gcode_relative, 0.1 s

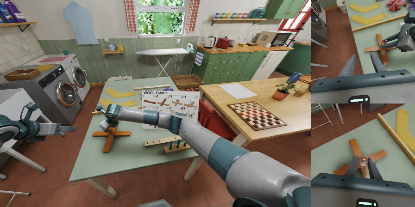R 630 231 79, 32 38 -87, 77 -64 0, 36. L 546 389 220, 58 -9 -81, -15 -99 0, 56. Base. Head -10 40. Camera 139 -11 681, 75 -13 -65, -17 -98 0

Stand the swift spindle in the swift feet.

T1 G91 G1 X0.0 Y-1.2 Z-0.3 A0.0 B0.0 C0.0 S26.6
